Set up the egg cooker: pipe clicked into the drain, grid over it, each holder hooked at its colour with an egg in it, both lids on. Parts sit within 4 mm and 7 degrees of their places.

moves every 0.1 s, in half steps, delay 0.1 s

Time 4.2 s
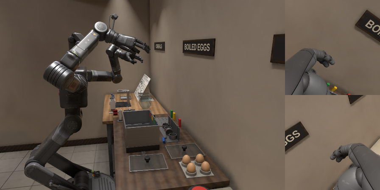C514 R494501519559555560572498431078t515499624i524590626m506594625r490540566l479539560e409527462 L484523625551545426419496442078t515501624i524410626m506406625r490460566l479461560e435561697

R475518493458454493500t500513500i500489500m500488500 L464496511544542491500t500487500i500511500m500512500
R478528484455452492500t500514500i500489500m501488500 L460500516546544490500t500486500i500511500m500512500
R481540478453450489500t500512500i500489500m501488500 L457500522547544486500t500488500i500511500m500512500
R486550475453450489500t500510500i500495500m500490500e628628539 L458504526548544484500t500490500i500505500m500510500
R492564475452452487500t500502500i500496500m500495500e613618551 L459510530548544484500t500498500i500504500m500505500
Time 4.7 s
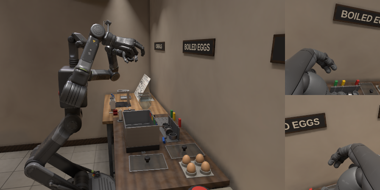C514 R488510515540572557591474469042t515518624i524574626m507576625r490540566l479539560e430551464 L474524629532568434405522477042t515482624i524426626m506424625r490460566l479461560e428559705

R498572477450454486500t500502500m500497500e557594536 L459514537548542484500t500498500m500503500
R505580483450454486500i500497500e517578521 L456516540546542481500i500503500
R510582494450454486500t499500500i500499500e492562508 L458520540547542480500t499500500i500501500
R517584507450454486500t500502500i500499500m500499500e484550504 L461526543547544480500t500498500i500501500m500501500
R523584523450454486500i500501500e488540505 L466532549547544480500i500499500
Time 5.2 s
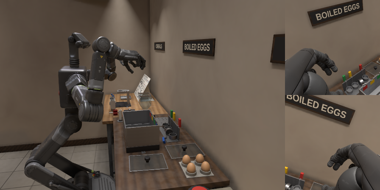C514 R490529511531588537590461518038t515519624i524572626m507573625r490540566l479539560e436570469 L464529639525585454410538522038t515481624i524428626m506427625r490460566l479461560e419561713

R530580541449454488500e495526505 L469536554545542479500
R532578556449454488500e501512504 L470542558547542480500
R533572571449456490500e502490499 L473548561547542480500
R531566579449458488500 L476552560547542480500
R528558582453460489500 L478552558545538481500
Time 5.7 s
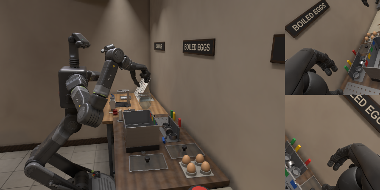C514 R498548523529595509572472563037t515521624i524573626m507573625r490540566l479539560e435571469 L458540653529593479431536563037t515479624i524427626m506428625r490460566l479461560e408567718

R522554580455464490500e516448496 L479554556542536484500
R516552579458468493500e543470518 L480558559541538486500
R514552580458468493500 L479568563545542487500
R510544571465472493500 L479572563542542489500
R507534552472480495500 L478570558540540490500
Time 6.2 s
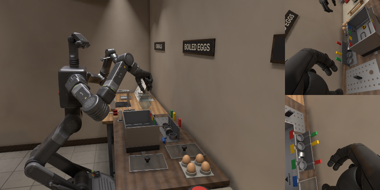C514 R502561541535592485550495586037t515521624i524573626m507573625r490540566l479539560e446566474 L454555668538592501460516590037t515479624i524427626m506428625r490460566l479461560e395575722

R501518527485490496500 L481556547533532494500e462526502
L483542533524524496500e473518501
L490522516513514499500
hold
R500498500 L499500502
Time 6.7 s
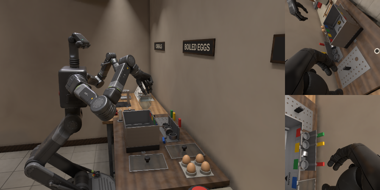C514 R503563544538590480546501589037t515521624i524573626m507573625r490540566l479539560e450567477 L451564676542590509478501597037t515479624i524427626m506428625r490460566l479461560e389579722

R500498500500500500500
hold
B500498499
B498489495
B496474488
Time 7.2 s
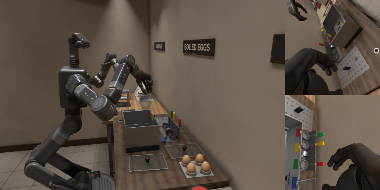C514 R503563543538590479546501589037t515521624i524573626m507573625r490540566l479539560e449567476 L451564675542590508478501598037t515479624i524427626m506428625r490460566l479461560e389579721

B493459481
B491449477
B490444475
B490444475
B491451478
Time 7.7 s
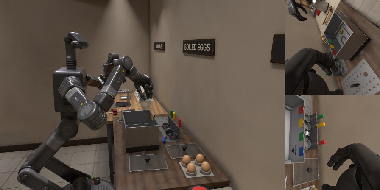C514 R501564506536591477553500585037t515521624i524573626m507573625r490540566l479539560e441567445 L460564641543590506486500599037t515479624i524427626m506428625r490460566l479461560e402578694

R497496512 B493462482
L497500510 B496477489
hold
hold
L500502508500500500500
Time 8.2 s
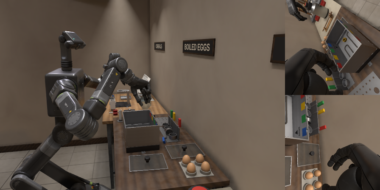C514 R498563492535590476556500583037t515521624i524573626m507573625r490540566l479539560e438567433 L462564629543590504489501599037t515479624i524427626m506428625r490460566l479461560e405579683

hold
hold
hold
hold
hold
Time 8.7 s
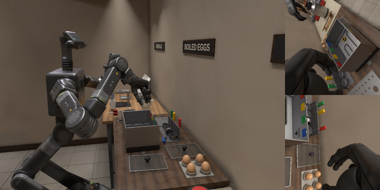C514 R498564491535590476556500583037t515521624i524573626m507573625r490540566l479539560e438567432 L462564628543590505489500599037t515479624i524427626m506428625r490460566l479461560e406578683

hold
L494516507
L487536511
L478562519499500502500
L472580526499498504500
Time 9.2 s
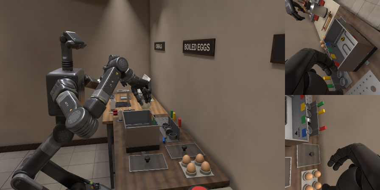C514 R498564492535590476556501583037t515521624i524573626m507573625r490540566l479539560e438567432 L460570631542590504489501599037t515479624i524427626m506428625r490460566l479461560e400582683

L467594530500498506500e414560487
L466598532500496508500e417566476
L466600532499496510500
L466602532499496512500
L466602532499496512500
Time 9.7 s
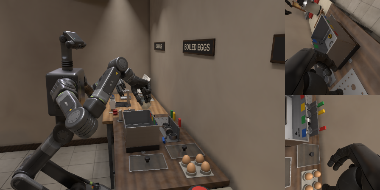C514 R498563492535590476556500583037t515521624i524573626m507573625r490540566l479539560e437567432 L452594638536593505486501599037t515479624i524427626m506428625r490460566l479461560e380597678

L467598530499496510500
L469596529500498508500
L472588528
L478568521
L483548516499498502500
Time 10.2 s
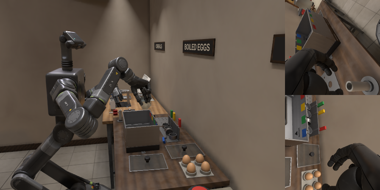C514 R498563492535590476556500583037t515521624i524573626m507573625r490540566l479539560e438567432 L445615645531595504485501599037t515479624i524427626m506428625r490460566l479461560e364606669

L492524508
L497510503
hold
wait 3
L502498501e505506497
hold
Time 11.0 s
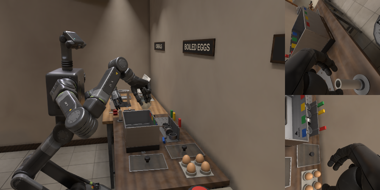C514 R498563492535590476556500583037t515521624i524573626m507573625r490540566l479539560e438567432 L444619646531595505484501599037t515479624i524427626m506428625r490460566l479461560e362607667

L502498501
hold
hold
L504512499
L510524501
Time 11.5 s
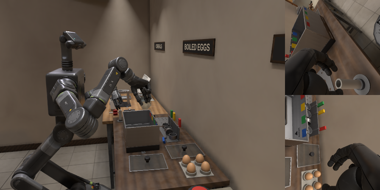C514 R498563492535590476556500583037t515521624i524573626m507573625r490540566l479539560e438567432 L444619646531595505484500599037t515479624i524427626m506428625r490460566l479461560e362607667

L512536501
L514538502
L512536501
L510532501
L506518502
